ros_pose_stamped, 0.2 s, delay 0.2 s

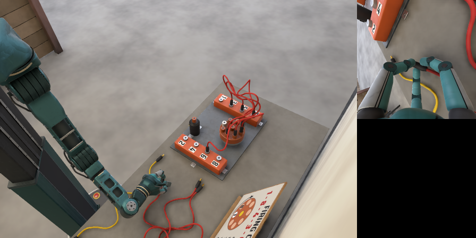R 422 -100 42, 43 52 -74, -47 -57 -67, 14, tips 0 -12 153, 15 9 152, -15 9 152. Base. Camera 493 -705 1180, 4 64 -77, 99 -15 -8
pose: {position: {x: 0.4220, y: -0.1005, z: 0.0424}, orientation: {x: -0.878, y: 0.314, z: -0.121, w: 0.340}}
gripper: {position: 0.0144}
thumb: {thumb_x: 0.0000, thumb_y: -0.0121, thumb_z: 0.1526}
index: {index_x: 0.0150, index_y: 0.0087, index_z: 0.1524}
middle: {middle_x: -0.0148, middle_y: 0.0085, middle_z: 0.1522}
base: {forward: 0.0000, left: 0.0000, turn_left: 0.000}

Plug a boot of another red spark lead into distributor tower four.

pose: {position: {x: 0.4187, y: -0.1026, z: 0.0682}, orientation: {x: -0.877, y: 0.315, z: -0.119, w: 0.344}}
gripper: {position: 0.0000}
thumb: {thumb_x: 0.0000, thumb_y: -0.0120, thumb_z: 0.1526}
index: {index_x: 0.0027, index_y: 0.0035, index_z: 0.1470}
middle: {middle_x: -0.0030, middle_y: 0.0019, middle_z: 0.1459}
